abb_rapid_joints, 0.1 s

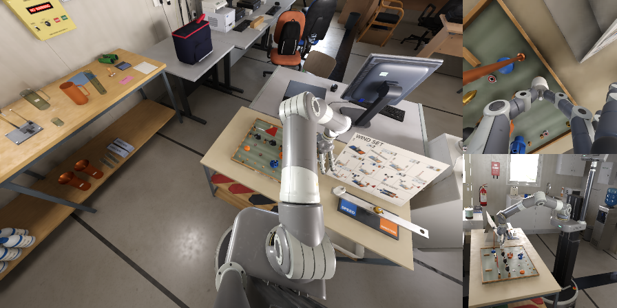R joints -14 68 -50 87 39 64 74, 635 -196 92, -4 -3 -100, -81 -59 5, 10, tips 0 -16 176, 30 125 157, 0 17 177, -30 121 161. Torso joints 869. Base. Camera 7 174 924, 52 14 -85, 25 -97 0
MoveAbsJ [-14.4,67.7,-49.7,86.8,38.8,64.2,74.4], vmax, fine, tool0;
g_MoveTo 10.0;
Set_thumb [0.0,-16.5,176.1];
Set_index [30.3,124.9,156.9];
Set_middle [0.0,16.8,177.4];
Set_ring [-30.3,120.7,160.6];
Set_torso [869.4];
Set_base [0.0,0.0,0.0];

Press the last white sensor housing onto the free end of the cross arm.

MoveAbsJ [-14.5,67.7,-49.7,86.9,38.7,64.2,74.5], vmax, fine, tool0;
g_MoveTo 0.0;
Set_thumb [0.0,-13.1,174.2];
Set_index [30.3,120.8,159.9];
Set_middle [0.0,8.8,175.8];
Set_ring [-30.3,120.7,159.6];
